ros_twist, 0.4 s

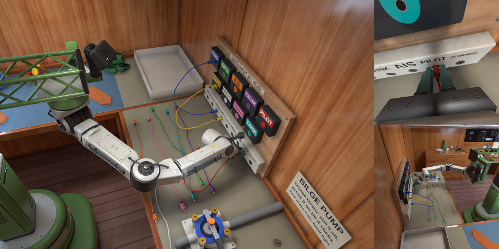R 1010 -202 898, 74 1 -67, 1 -100 0, 21. Base. Camera 453 -827 1865, 28 64 -71, 94 -34 5

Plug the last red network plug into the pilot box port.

twist: {linear: {x: -0.015, y: -0.002, z: 0.011}, angular: {x: 0.00, y: 0.00, z: 0.00}}
gripper: {position: 0.027}
cmd_vel: {linear: {x: 0.000, y: 0.000}, angular: {z: 0.000}}
